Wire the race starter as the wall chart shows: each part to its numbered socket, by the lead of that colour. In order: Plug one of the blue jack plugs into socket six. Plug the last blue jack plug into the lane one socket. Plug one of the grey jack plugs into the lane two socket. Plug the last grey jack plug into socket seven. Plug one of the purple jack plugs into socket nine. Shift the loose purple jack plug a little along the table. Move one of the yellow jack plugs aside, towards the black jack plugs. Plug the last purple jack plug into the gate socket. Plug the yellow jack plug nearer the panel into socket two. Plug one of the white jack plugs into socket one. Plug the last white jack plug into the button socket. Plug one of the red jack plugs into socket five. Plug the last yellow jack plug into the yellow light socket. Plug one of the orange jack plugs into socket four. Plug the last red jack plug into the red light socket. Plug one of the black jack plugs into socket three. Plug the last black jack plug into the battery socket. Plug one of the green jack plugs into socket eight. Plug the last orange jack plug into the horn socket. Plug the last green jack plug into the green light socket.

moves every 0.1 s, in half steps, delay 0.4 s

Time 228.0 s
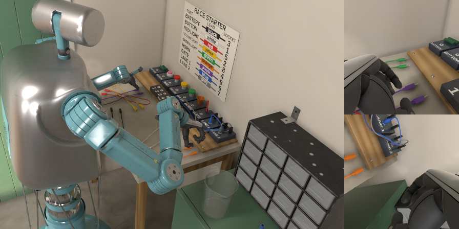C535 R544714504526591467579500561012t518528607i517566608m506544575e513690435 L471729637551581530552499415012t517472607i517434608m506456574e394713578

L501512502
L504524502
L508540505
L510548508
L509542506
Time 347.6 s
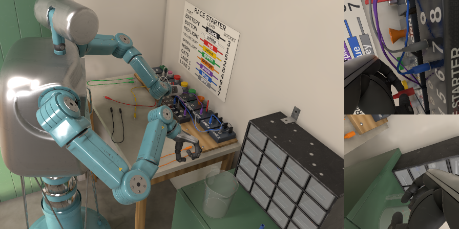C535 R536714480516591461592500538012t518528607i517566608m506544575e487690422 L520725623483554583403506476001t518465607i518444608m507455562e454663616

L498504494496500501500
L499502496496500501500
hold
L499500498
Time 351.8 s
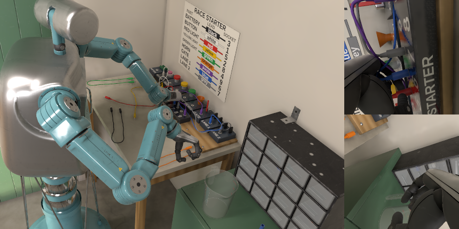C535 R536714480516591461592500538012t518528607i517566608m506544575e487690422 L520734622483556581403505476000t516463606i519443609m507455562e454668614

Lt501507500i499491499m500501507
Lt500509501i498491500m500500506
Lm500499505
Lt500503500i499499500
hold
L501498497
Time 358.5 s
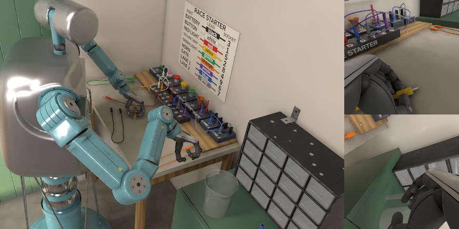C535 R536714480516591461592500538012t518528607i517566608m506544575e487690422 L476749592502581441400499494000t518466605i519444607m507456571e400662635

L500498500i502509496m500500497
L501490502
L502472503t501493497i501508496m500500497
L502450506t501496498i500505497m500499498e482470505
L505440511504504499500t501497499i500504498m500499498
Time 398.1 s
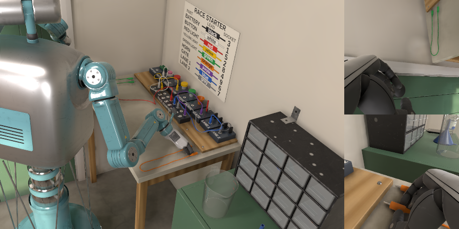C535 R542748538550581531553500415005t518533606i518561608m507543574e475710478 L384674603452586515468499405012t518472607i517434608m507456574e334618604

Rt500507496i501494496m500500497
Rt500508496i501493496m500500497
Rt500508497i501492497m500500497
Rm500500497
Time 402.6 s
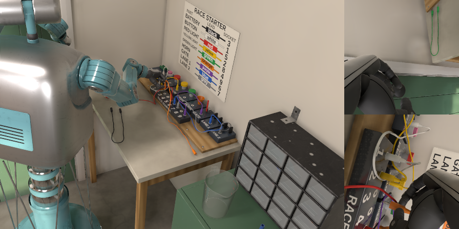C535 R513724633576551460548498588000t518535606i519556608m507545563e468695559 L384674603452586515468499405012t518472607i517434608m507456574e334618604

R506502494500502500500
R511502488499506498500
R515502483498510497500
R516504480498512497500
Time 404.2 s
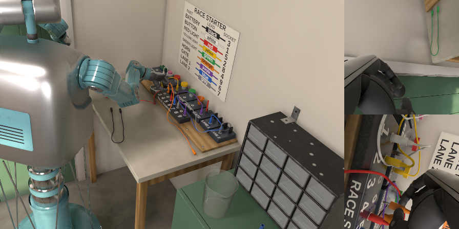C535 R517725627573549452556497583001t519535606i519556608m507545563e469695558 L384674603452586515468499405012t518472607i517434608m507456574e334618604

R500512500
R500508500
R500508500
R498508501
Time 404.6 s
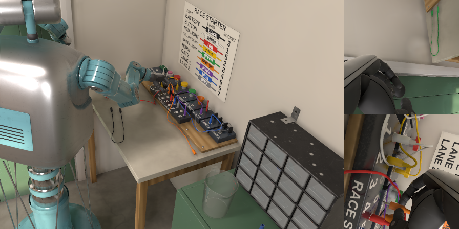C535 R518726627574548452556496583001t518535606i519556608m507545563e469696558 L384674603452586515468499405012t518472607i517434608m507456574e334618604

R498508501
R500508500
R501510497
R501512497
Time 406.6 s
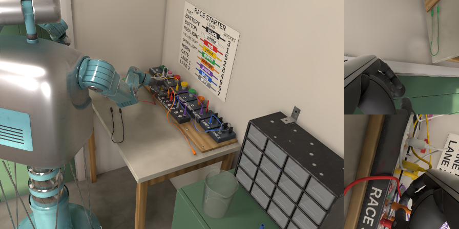C535 R518733627574549453556495583000t516536605i519557608m507545563e468696558 L384674603452586515468499405012t518472607i517434608m507456574e334618604

R500500500
R500498500
hold
hold
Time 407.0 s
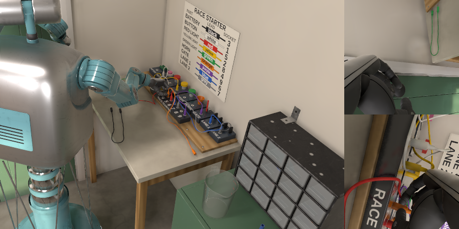C535 R518734627574550454556494583000t515536605i519557609m507545563e468696558 L384674603452586515468499405012t518472607i517434608m507456574e334618604

Rt503513493i502486491m500500501
Rt502505497i501495495m500499505
Rt501496501i499505499m500498508
Rt501492501i499509500m500500506
Rt500492500i498510500m500500506
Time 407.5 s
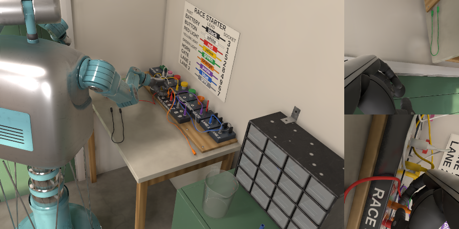C535 R518733627573549453556496583000t517536606i519557609m507545563e468696558 L384674603452586515468499405012t518472607i517434608m507456574e334618604

Rt500494500i498508500m500500505
Rt500498500
hold
R497498502
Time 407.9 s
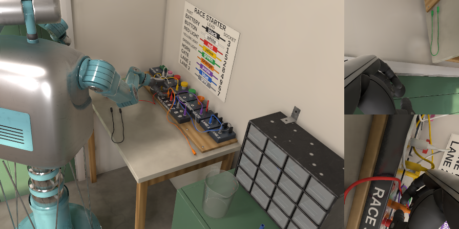C535 R518733627573549453556496583008t518531606i518563608m507544570e468696558 L384674603452586515468499405012t518472607i517434608m507456574e334618604

R493494507
R488482510i500499500
R483464511
R485446510i500499500
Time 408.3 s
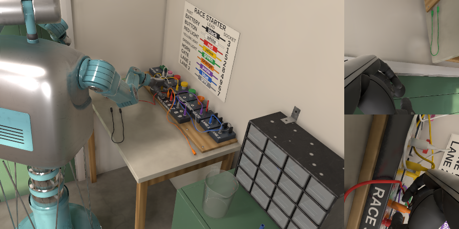C535 R518733627573549453556496583014t518528606i517569608m507543574e468696558 L384674603452586515468499405012t518472607i517434608m507456574e334618604

R492434505i500499500
R494432494503498505500i500498500
R491440475507488515500
R488446460510482520500e537538443
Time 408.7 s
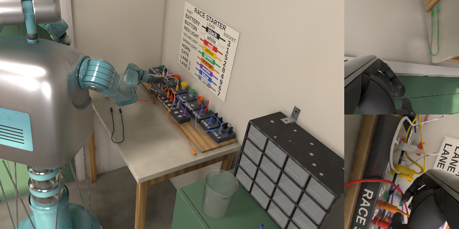C535 R515728629574548453556496583013t518527606i517568608m507543574e467695559 L384674603452586515468499405012t518472607i517434608m507456574e334618604

R487448451511478524500
R483452437511472531500
R479454423511468536500
R478458414511466538500
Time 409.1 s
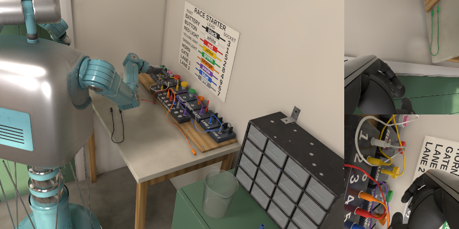C535 R513714626573556459551497586012t518528606i517566608m507543574e470698555 L384674603452586515468499405012t518472607i517434608m507456574e334618604

R477464413507466541500
R481478431504474531500
R488492455500484519500
R495500477499494510500
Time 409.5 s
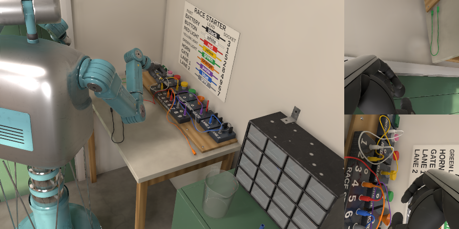C535 R508704613564575481531498595012t518528606i517566608m507543574e477705541 L384674603452586515468499405012t518472607i517434608m507456574e334618604

hold
hold
hold
B500499502
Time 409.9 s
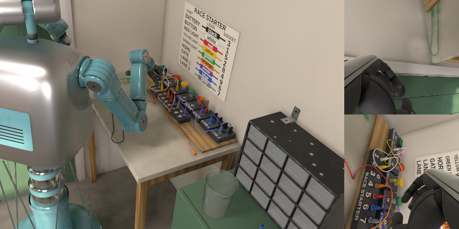C535 R504701600551586494513500599012t518528606i517566608m507543574e479709531 L384674603452586515468499405012t518472607i517434608m507456574e334618604

B499494512
B498488525
B497486529
B498490520
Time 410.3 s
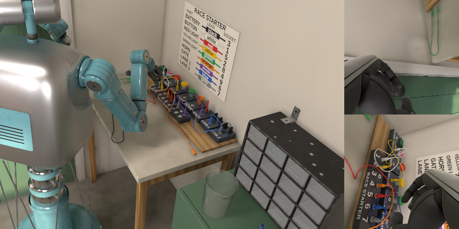C535 R504701600550586493514500599012t518528606i517566608m507543574e479709530 L384674603452586515468499405012t518472607i517434608m507456574e334618604

hold
hold
hold
hold
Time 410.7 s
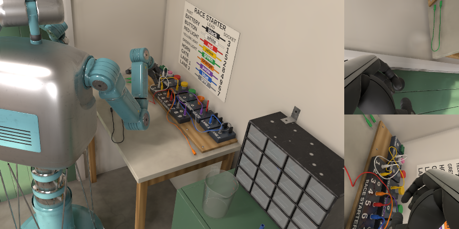C535 R502701605550587496507500600012t518528606i517566608m507543574e482709534 L382674601451586512475499403012t518472607i517434608m507456574e332618599

hold
hold
hold
R494500509503498501500
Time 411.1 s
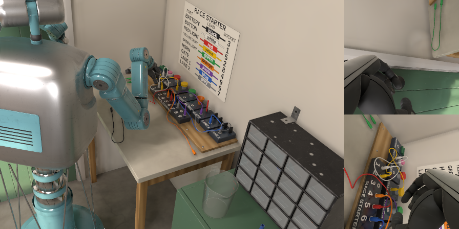C535 R502701606550586497507500600012t518528606i517566608m507543574e482709535 L381674601451586512475499403012t518472607i517434608m507456574e332618598

R480502528509494506500e510496501
R458508553516488513500e523488502
R433516572521484522500e530484502
R408526579522480534500e537480502
R389540575521480546500e543476500
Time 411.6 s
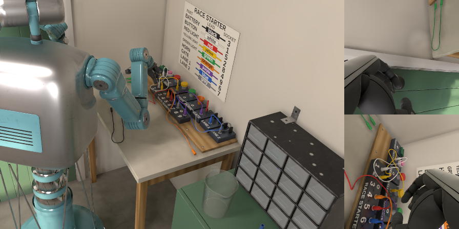C535 R500701608549587499505498600012t518528606i517566608m507543574e482709535 L381674601451586512475499403012t518472607i517434608m507456574e332618598

R379556560513484561500e546474497
R381568537504490572500e548472493
R396570515494498575500e547470491
R418568499487506575500e544470491
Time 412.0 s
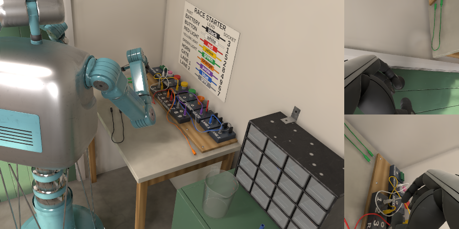C535 R484706624531594517495484599012t518528606i517566608m507543574e488706536 L381674601451586512475499403012t518472607i517434608m507456574e332618598

R444560491481514570500e539472491
R465550487480516558500e532476491
R482536490484516541500e523482492
R493520493490510525500e514490496
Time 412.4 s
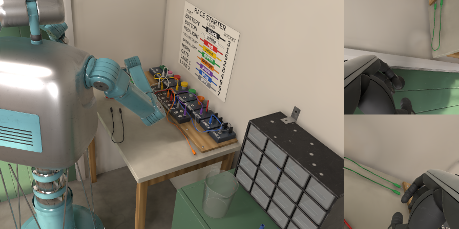C535 R458720630481597517500483598012t518528606i517566608m507543574e497700536 L381674601451586512475499403012t518472607i517434608m507456574e332618598

R498508497495504510500e506496498
Re502498499
hold
hold
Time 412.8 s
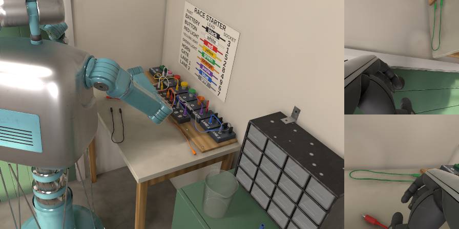C535 R450729628448585509515498599012t518528606i517566608m507543574e504695534 L381674601451586512475499403012t518472607i517434608m507456574e332618598

R496512501
R494524502
R489540502
R488548500499502503500
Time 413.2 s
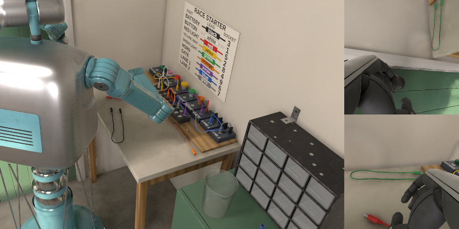C535 R450729628446584509516500599012t518528606i517566608m507543574e505694534 L381674601451586512475499403012t518472607i517434608m507456574e332618598

R488542500
R493528500500500500500
R496514501
hold
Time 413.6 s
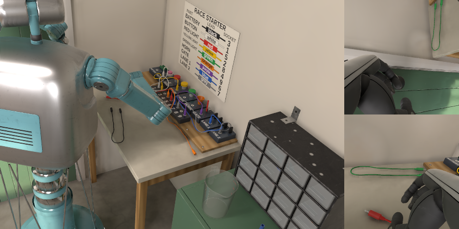C535 R448736628446584509516500599012t518528606i517566608m507543574e503696534 L381674601451586512475499403012t518472607i517434608m507456574e332618598

hold
hold
R492500503501500502500
R482504505
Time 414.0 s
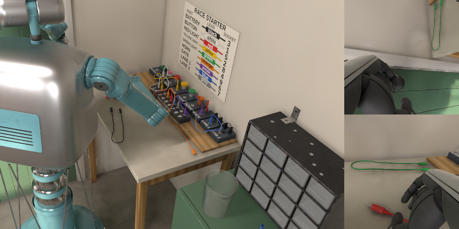C535 R446741628446583509516500599012t518528606i517566608m507543574e500699534 L381674601451586512475499403012t518472607i517434608m507456574e332618598

R473512506502500506500
R467516507501500509500
R467524507500500507500
R471526507501500504500
R483522504
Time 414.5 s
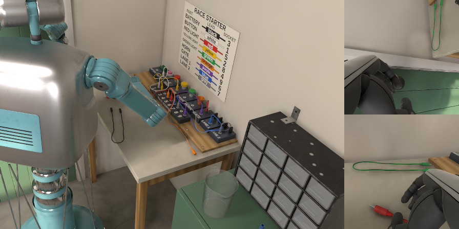C535 R444741629445583509516500599012t518528606i517566608m507543574e499699534 L381674601451586512475499403012t518472607i517434608m507456574e332618598

R494516502
R498514501
R500512500
R500506500
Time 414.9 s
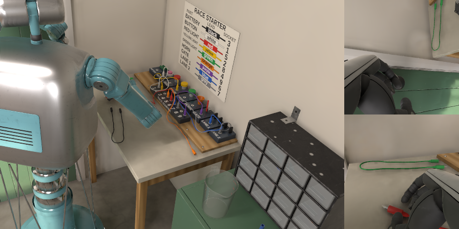C535 R437746630441580509516501599012t518528606i517566608m507543574e494703536 L381674601451586512475499403012t518472607i517434608m507456574e332618598

hold
Rt500502500i500498500
R499506498t500504500i501496500
Rt500504500
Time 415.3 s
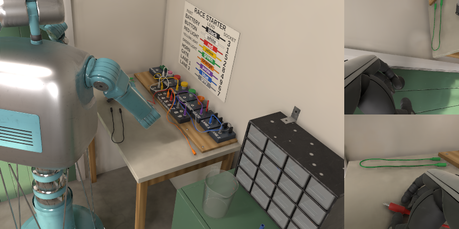C535 R437748631441580510516500599012t518528606i517565607m507543574e492703536 L381674600451586512475499403012t518472607i517434608m507456574e332618598

Rt499504501i500496501
Ri500496501
Ri500496500
Rt499503500i500495500
Ri500495500
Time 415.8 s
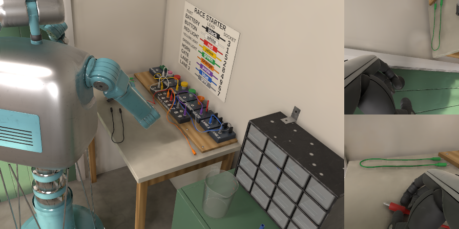C535 R437748631441580510516500599007t518531606i518562607m507543574e492704536 L381674600451586512475499403012t518472607i517434608m507456574e332618598

Rt499499499i500500501
Rt500502498i501498498m500500499
Rt500506496i501495496m500500497
Rt500509496i501493496
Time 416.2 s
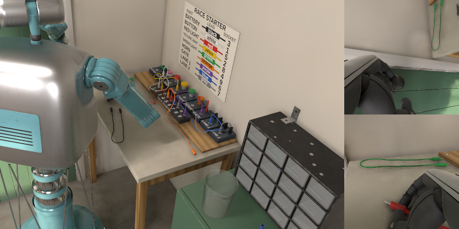C535 R436748630440580510516500599002t518533607i518557608m507543574e492704536 L381674600451586512475499403012t518472607i517434608m507456574e332618598

Rm500500497
Rt500508497i501492496m500500497
R502504499t501508497m500500497
Rm500500497
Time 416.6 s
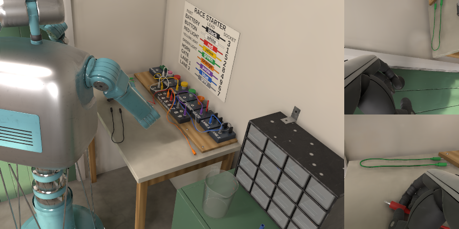C535 R436749631441580510516500599001t518534605i519556607m507543572e492704536 L381674601451586512475499403012t518472607i517434608m507456574e332618598

hold
R502502499m500500497
R502496499
R503484501i502491496m500500497
R506462501t501506497i502493496
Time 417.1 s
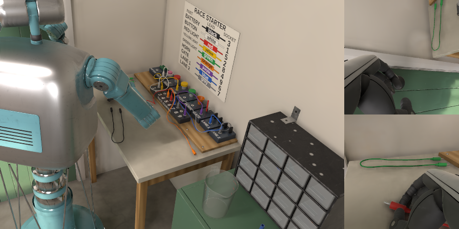C535 R436749631441580510516500599000t518535605i519556607m507543568e492704536 L381674601451586512475499403012t518472607i517434608m507456574e332618598

R509444503501498497500t501504499i501495498m500501498
R518424510498492482500t500503499i500496498
R531410515495486467500m500501499
R539406520496478453500t501504498i501495497
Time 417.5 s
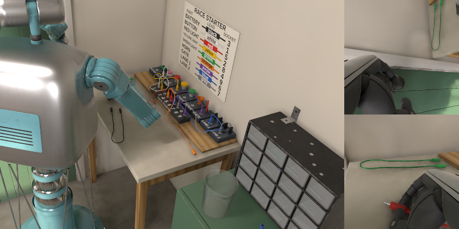C535 R437746631441580510516500599000t518535606i519556607m507544565e492703536 L381674601451586512475499403012t518472607i517434608m507456574e332618598

R546412523497474444500t501506497i501494496e525426567
R551422524500474441500i501493496
R556432523502474441500t501507497i501492496
R557444525505474442500i502493496
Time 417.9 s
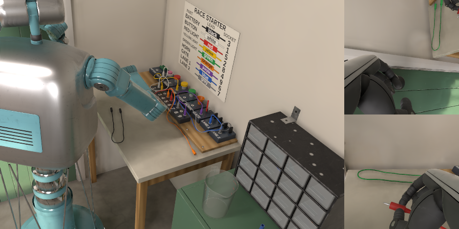C535 R443730633455589504509500600001t518535606i519556608m507545563e497697541 L381674601451586512475499403012t518472607i517434608m507456574e332618598

R560452526508474442500t501503499i501496498
R563460528512474442500
R567468530516474444500
R575478530519474445500t500503499
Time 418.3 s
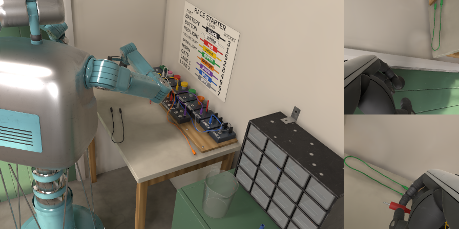C535 R455714638497600501489499599001t518535606i519556608m507545563e501682554 L381674601451586512475499403012t518472607i517434608m507456574e332618598

R581488533522474445500
R592498538524474449500t500504498
R598512541525474450500
R600526544525476455500t501505498i501495497e524502470
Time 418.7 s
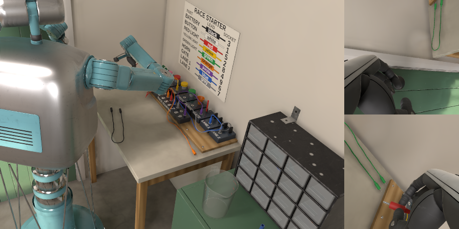C535 R471705644537592514469498595001t519534606i519556608m507545563e504673558 L381674601451586512475499403012t518472607i517434608m507456574e332618598

R602538546524480463500i501494496e514508477
R597550547518486476500t501507497i501493496e499514491
R590558544511492488500i501492495
R572554537504496495500t501509496
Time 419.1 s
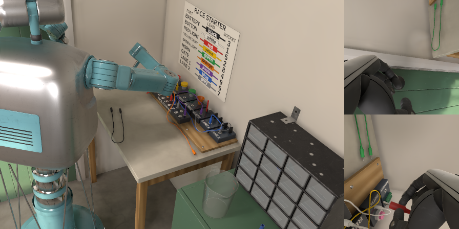C535 R493705654564567538451498587001t518534606i519556608m507545563e509672553 L381674601451586512475499403012t518472607i517434608m507456574e332618598

R553546530502498499500
R535530520t501509496i502490495
R521520510
Rt501508497i502492495
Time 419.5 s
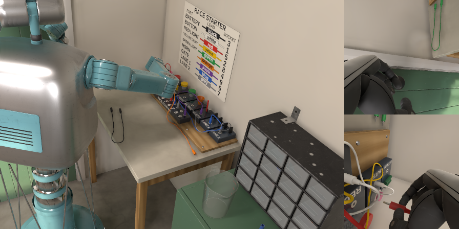C535 R513715664570551550443498582001t518534606i519556607m507545563e509674551 L381674601451586512475499403012t518472607i517434608m507456574e332618598

R501504502t500506497i501494497
Rt500505498i501495498
hold
Rt500506498i501494497
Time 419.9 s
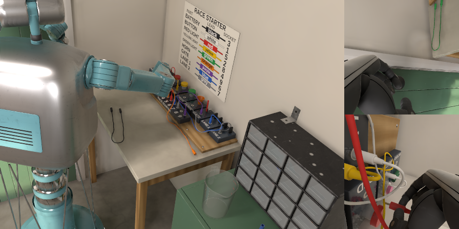C535 R520721668569551551442497582001t518535606i519555608m507545563e505675555 L381674601451586512475499403012t518472607i517434608m507456574e332618598

R502502503499500503500
R503506508499500506500t500506497
R503514508
R502522503
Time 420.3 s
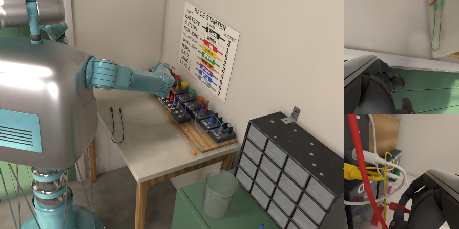C535 R520721668569551551442497582001t518535606i519556608m507545563e505675555 L381674601451586512475499403012t518472607i517434608m507456574e332618598

R501524502
R500524500
R498520497
R495516496
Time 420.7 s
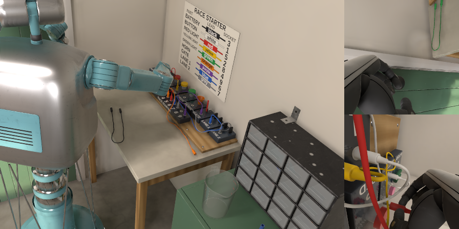C535 R521723669568553551442496582001t518535606i519556608m507545563e503675557 L381674601451586512475499403012t518472607i517434608m507456574e332618598

R494508494
R496502493
hold
R500500500
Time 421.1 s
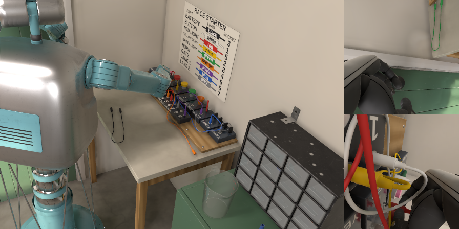C535 R520728669568553551442496582001t518535606i519556608m507545563e501678558 L381674601451586512475499403012t518472607i517434608m507456574e332618598

R501504502
R498508501
R500510500
R502510499
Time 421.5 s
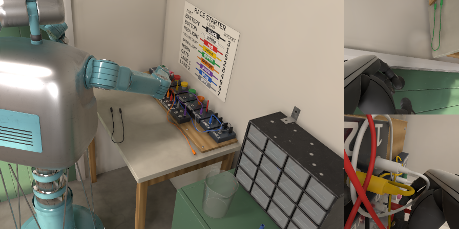C535 R520729668568553551442496582001t518535606i519556608m507545563e501679557 L381674601451586512475499403012t518472607i517434608m507456574e332618598

R501512497
R499514498t501507497i501493496
R502512499t501508497i501492496
Rt502509496i502491495
